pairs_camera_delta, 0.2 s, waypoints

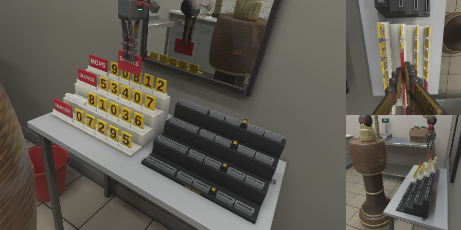R -145 -207 808, -15 85 50, -50 37 -78, 5. Base. Camera 1272, 13 -86 -49

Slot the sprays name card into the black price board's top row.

position x=+54 y=+5 z=-13 rotation rx=-0.1 ry=+0.2 rz=-0.3 grip=-5 | base forward=+0 left=+0 turn_left=+0.0
